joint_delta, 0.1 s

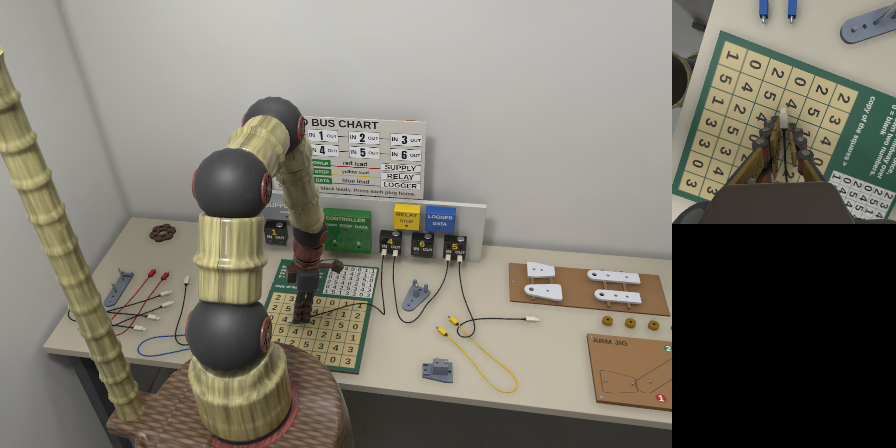R joints -5 31 56 74 24 23 -135, 518 89 31, -8 15 -98, 88 47 0, 12. Torso joints 355. Base. Camera -543 -373 1264, 74 24 -63, 27 -96 -5

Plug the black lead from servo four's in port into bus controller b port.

R501496501501503501496488 B500500500
